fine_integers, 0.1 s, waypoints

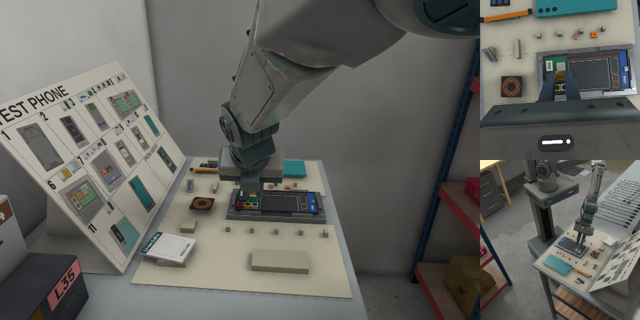R 602 -133 48, 18 -50 -85, -95 -32 -1, 16. Camera 391 393 390, 37 -82 -44, -91 -41 -1
60248,-13254,4826,22327,-16004,6526,1577

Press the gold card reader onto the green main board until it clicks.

60272,-13216,4787,22366,-16054,6403,800
